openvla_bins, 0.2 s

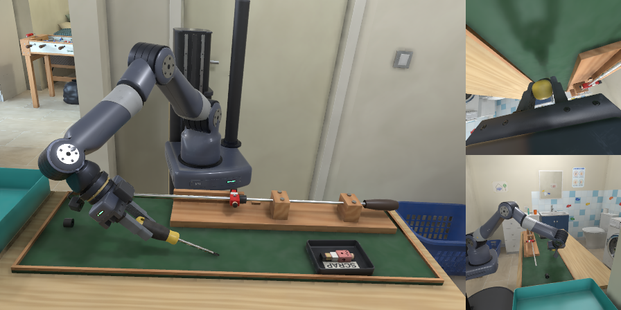R -185 158 757, 66 67 35, -4 -43 90, 32. Base. Camera 1332, 8 -91 -42

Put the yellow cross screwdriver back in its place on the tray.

119 148 137 128 128 128 65 128 128 128
